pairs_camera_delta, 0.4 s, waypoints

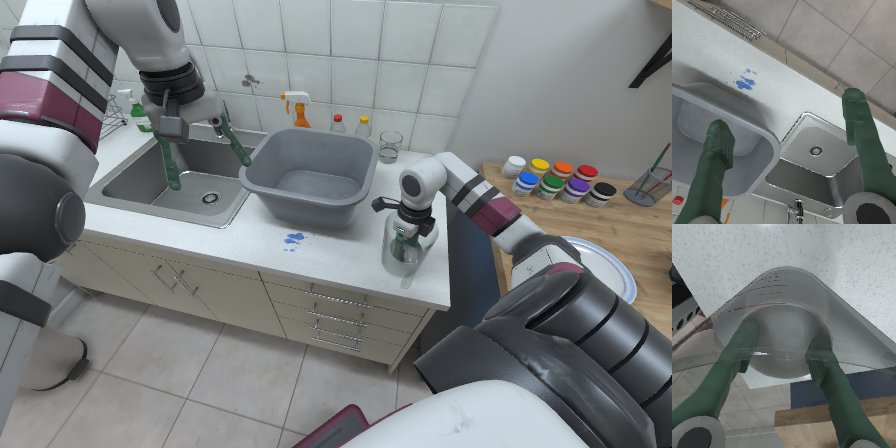R 173 59 659, 5 69 73, 68 -55 48, 45. L -207 -91 439, 0 65 76, -85 40 -34, 100. Camera 607, 0 -65 -76

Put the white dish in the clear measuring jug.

R: position x=-1 y=+14 z=+16 rotation rx=+0.1 ry=+0.0 rz=+0.0 grip=+11 | L: position x=+0 y=+0 z=+0
